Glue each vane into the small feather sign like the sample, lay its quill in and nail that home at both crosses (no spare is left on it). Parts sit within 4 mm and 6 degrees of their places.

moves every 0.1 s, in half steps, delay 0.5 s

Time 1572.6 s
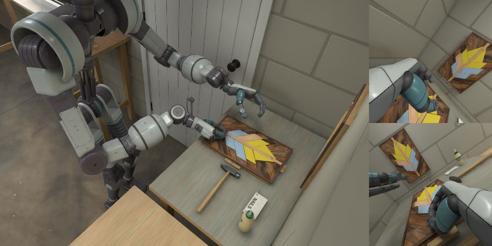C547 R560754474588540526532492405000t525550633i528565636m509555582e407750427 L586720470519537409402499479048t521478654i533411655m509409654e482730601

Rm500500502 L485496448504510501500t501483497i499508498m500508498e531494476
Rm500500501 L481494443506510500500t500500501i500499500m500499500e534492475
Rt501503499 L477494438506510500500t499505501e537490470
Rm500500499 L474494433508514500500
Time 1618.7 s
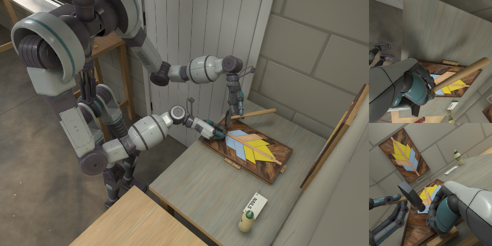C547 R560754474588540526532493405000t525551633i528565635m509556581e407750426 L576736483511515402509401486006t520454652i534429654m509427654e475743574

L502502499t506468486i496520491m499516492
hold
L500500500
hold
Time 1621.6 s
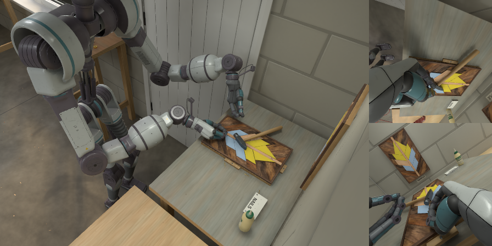C547 R560754474588540526532492405000t526551633i528565636m509556581e407750426 L575733483511515402509401486000t522449653i534433655m509435655e476743574

Lt500493497i499502499m499503499
Lt500500499i500499500m499500500
Lt500502499i500498500m499499500
hold
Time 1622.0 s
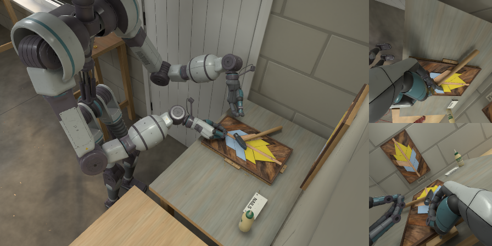C547 R560754474588540526532491406000t526551633i528565636m509556581e407750426 L575733483511515402509401486000t522445652i534435654m509437653e476743574

R500504500498500499500
R500506500496498499500 Lt500499500i500501500
R500508500496498499500 Lt500494499i499504499m500502499
R500508500496498499500 Lt502480493i498510497m499509496
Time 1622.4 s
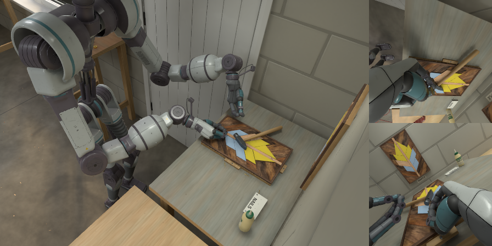C547 R560754474588540526532491406000t525551633i528565636m509556581e407750426 L575732483511515402509401486000t522447652i534434654m508436654e476743574

R500508500 Lt502476490i497512495m499511494
Lt501485494i498508497m500507497
Lt500494497i499504498m501502499
Lt500501500i500501500m502498501
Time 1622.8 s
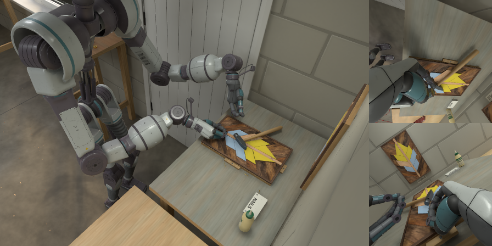C547 R560754474588540526532490406000t526551633i528565636m509556581e407749426 L575732483511515402509401486000t522447651i534433654m508436654e476743574

Lt499504500i500499500m501497501
hold
R498508499
R495508497 Lt499502501
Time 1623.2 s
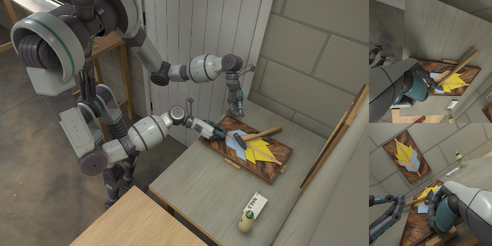C547 R560754474588540526533489406000t527551633i528565636m509556581e407749425 L575733483511515402509401486000t522443651i534434654m507439653e476743574

R495506497 Li500501500
R493506498
R493506498 Lt499500500
hold
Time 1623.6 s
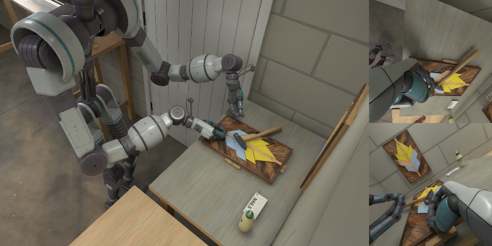C547 R560754474588540526533489406000t527551633i528565636m509556581e407749425 L575733483511515402509401486000t522446651i534432654m508437654e476743574

Li499501500
R498506499
Lt499499500m500501500
Lt499500500
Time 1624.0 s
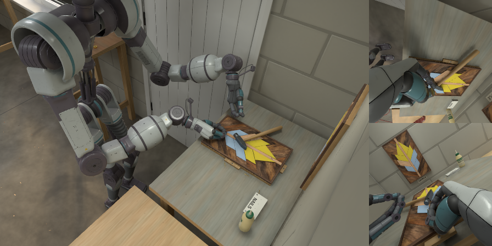C547 R559755474588540526533489406000t528551633i528565636m509556581e406750425 L575733483511515402509401486000t522448652i534433654m508436654e476743574

Rt496502499 Lt512493499i503483503m500494503
Lt540479490i508447501m503466508
Lt555462474i508412481m502418501
Lt544450457i502416466m499400481
Lt511446450i498449470m496416464
Rt496501499i501497498 Lt496462462i496479483
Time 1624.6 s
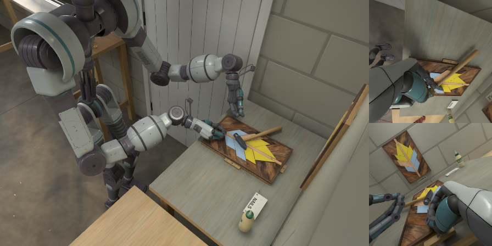C547 R559755474588540526533489406000t528551633i528565636m509556581e406750425 L575733483511515402509401486000t524446652i534429656m508435655e476743574

Rt496501498 Lt495481480i499489490m498481486
Rt496500498i500498498 Lt498498499i496502502m498489492
Lt498518513i491534520m497537508
Rt495499499i500499499 Lt486536518i486570524m499589486
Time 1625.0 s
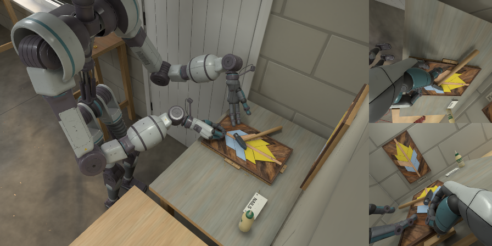C547 R558755474588540526533489406000t527551633i528565636m509556581e406750425 L576731483511514402508401487032t584392609i540340636m508340650e477743574

Ri501499499 Lt471550511i491588514m501598454
R500504500497500497500t495498499i501500499 Lt460552495i497565501m502562441
Rt496497499 Lt470536491i499530496m502519463
Ri500501500 Lt485517494i500508498
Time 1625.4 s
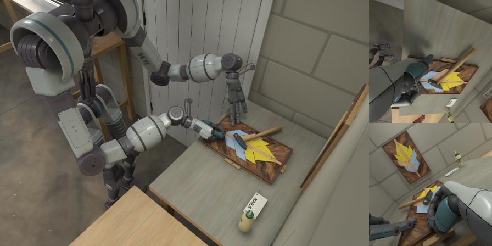C547 R558755473588540526533489406000t528551632i528565635m509556581e405750425 L575732483511515402508401486012t576379597i535347641m507346652e476743574

Rt496497500 Lt493502494i500504499m500501493
Rt496498501i500499500 Lt497502498i501505499m500500495
Rt496499501 Li500505499
Rt496500501i500497499 L499500498499502498500t498501499i500503499
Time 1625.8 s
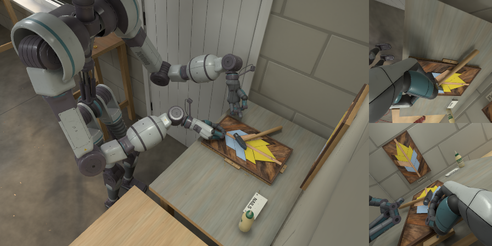C547 R558755473588540526533488406000t527550631i529566634m509556581e405750425 L575732483511515402509401486000t539440606i525431656m508445600e476743574

L499500496498506494500t499500499i500503499
Ri500497499 L496500495498508492500
Rt496501500 L496498495497510490500
Ri500497499 L496496493497512488500
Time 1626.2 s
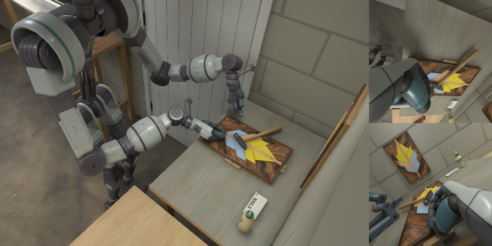C547 R558754473588540526533488406000t527550631i529566634m509556581e405750425 L575732483511515402509401486000t531445601i526438654m508446593e476743574

L495496491495516485500
Ri501496499 L493496490495518483500
Rt497502500 L491494490494520481500
L490494488493520477500
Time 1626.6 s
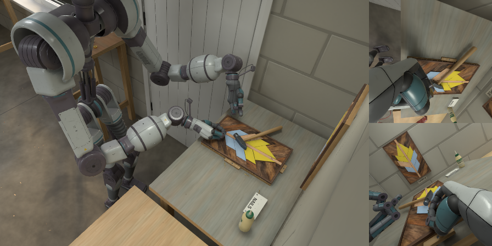C547 R558754473588540526533488406000t527550632i528565634m509556581e405750425 L574732482506513401503401487000t530446600i526440654m508446593e476743575

L490494488492522473500
L486494488492524473500
L486492489491526471500e501496516
L486492489488526468500e499494519
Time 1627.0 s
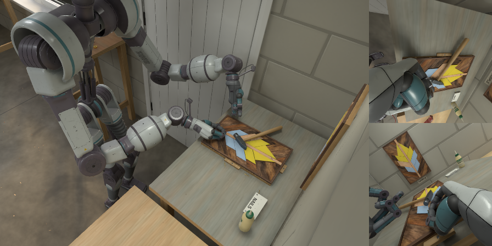C547 R558754473588540526533488406000t527550632i529565635m509556581e405750425 L572730480495510401489401491000t530446600i526440654m508446593e477742576

L486492489488528466500e499496517
L485492490489528464500e498496515
L485494490489526462500e498496515
L483494492488526460500e497496518
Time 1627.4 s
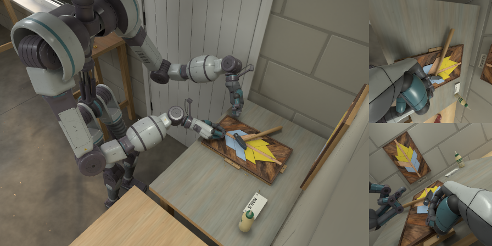C547 R558754473588540526533488406000t527551633i529565635m509556581e405750425 L569728477479507403468405500000t530446600i526440654m508446593e476742579

Ri500495497 L484496494487526458500e497496518
L484496496487526456500e499496517
L486498496487526456500e498496515
Ri500496498 L487502498487524456500e496496516
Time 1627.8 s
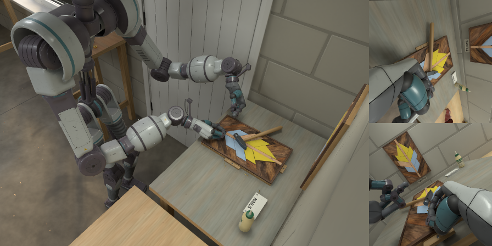C547 R558754473588540526533488406000t527551633i529565635m509556581e405750425 L565726475461507408445418517000t530446600i526440654m508446593e477741582

L487502500486522454500e497494518
L487504500486520454500e497494520
L491504498488520452500e499494517
L494504500488518452500e499494517
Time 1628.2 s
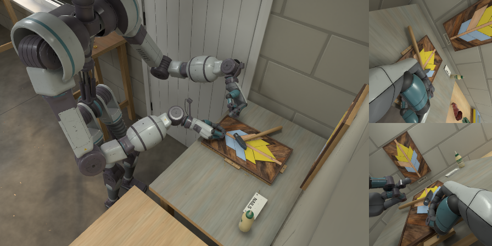C547 R558754473588540526533488406000t526551633i528565635m509556581e405750425 L560726474447515417427442536000t530446600i526440654m508446593e476740586

L496506501488516452500e499494517
L496510501488514453500e497496518
L499510502488512453500e498494515
L503510503491510455500e499494517
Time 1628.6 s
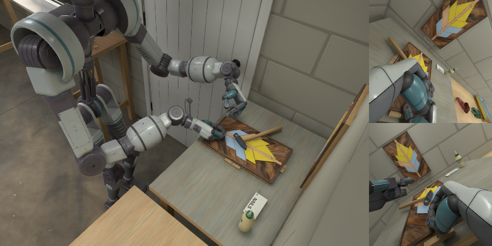C547 R558754473588540526533488406000t526551633i528565636m509556581e405750425 L557727474442528424419473552000t530446600i526440654m508446593e476738590

L505510503491508455500e500492515
L504512501491508457500e498494515
L505510503493506456500e500494515
L507512504494506458500e500494515
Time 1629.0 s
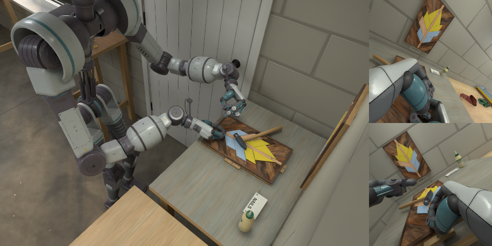C547 R558754473588540526533489406000t526551633i528565636m509556581e405750425 L557729475446542427422507562000t530446600i526440654m508446593e476737593

L509510503494504460500e500494513
L511510501495502462500e499494511
L511514501496502466500e499494511
L511512503497502468500e501494510
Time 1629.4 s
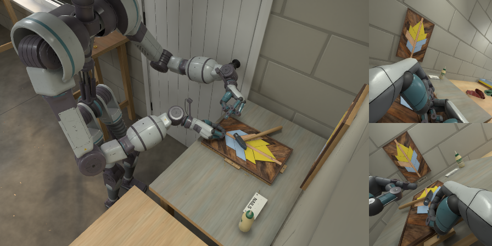C547 R558754473588540526533488406000t526551633i528565636m509556581e405750425 L558731475459555427432535565000t530446600i526440654m508446593e476735597

L514510504497500470500e499494511
L512510505500500471500e499496511
L511510503499500475500e501496510
L509510503499498477500e498496509
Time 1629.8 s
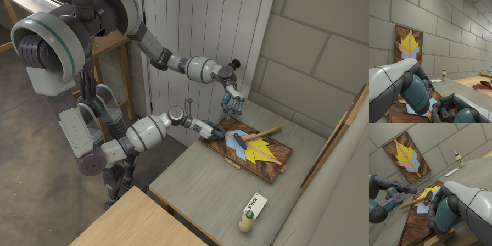C547 R558754473588540526533488406000t526551633i528565636m509556581e405750425 L561734476474562426447555565000t530446600i526440654m508446593e476734599

L511506503500498479500e498496507
L509506502499500484500e500496506
L507508502500500485500e502498506
L507504502500498487500e499498504
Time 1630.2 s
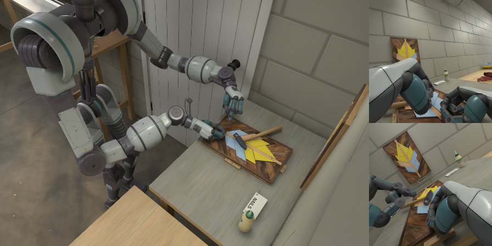C547 R558754473588540526533488406000t526551633i528565636m509556581e405750425 L564736477487566426460565564000t530446600i526440654m508446593e476733602

L507502502500498492500
L504500501500500494500
hold
hold
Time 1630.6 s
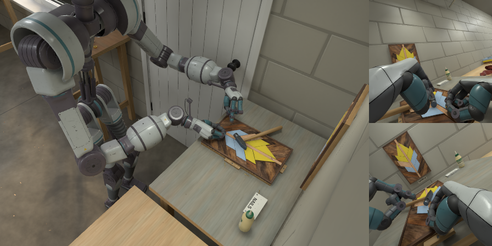C547 R558754473588540526533488406000t526551633i528565636m509556581e405750425 L566737477497566425469570564000t530446600i526440654m508446593e476732603

hold
L502516499e498502501
L502530499
L502534499
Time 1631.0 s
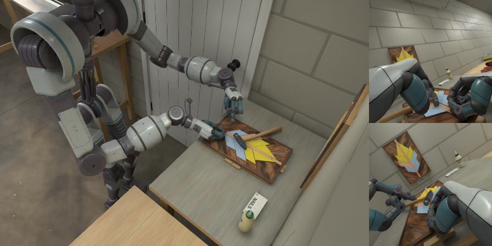C547 R558754473588540526533488406000t526551633i528565636m509556581e405750425 L567738477501567426472572564000t530446600i526440654m508446593e475732603

L502528499
L500520500
hold
hold
hold
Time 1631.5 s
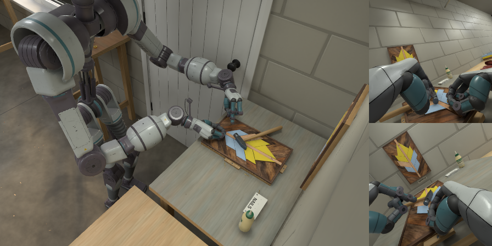C547 R558754473588540526533489406000t526551633i528565636m509556581e405750425 L567742477501567426472572564000t530446600i526440654m508446593e474733602

R500506500
R500502500
R500498500
R502496499500500500500
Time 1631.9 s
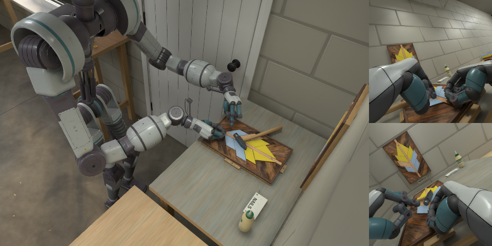C547 R558754473588540526533488406000t526551633i528565636m509556581e405750425 L567745477501567426472572564000t530446600i526440654m508446593e473734601

R504496501502500499500
R506498500504502499500
R509500502504502501500
R509500503504502501500t500501500i501498499m500499501
R507502502m500499503
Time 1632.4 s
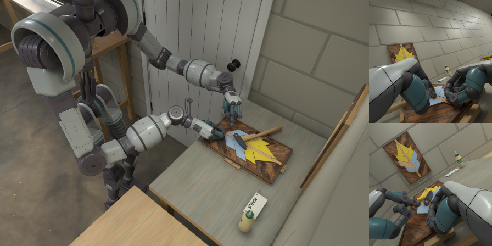C547 R558754474588540526533489406000t525551633i528565636m509556581e405750425 L567745477501567426472572564000t530446600i526440654m508446593e473734601

R502506499
R499506498i500498499m500500503e501498496
R498506501e501498496
Re501500498
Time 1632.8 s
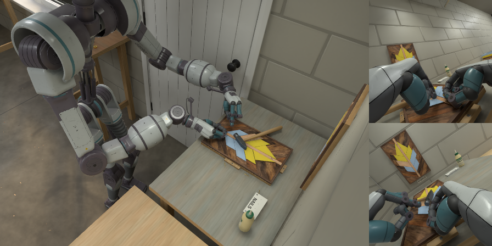C547 R560753474588539526532491406000t524550633i528564636m509555581e407750427 L567744477501567426472572564000t530446600i526440654m508446593e473734601

hold
R500504500
Rt499502499i500497498m500500499
Rm500500498 L500500500501498502500
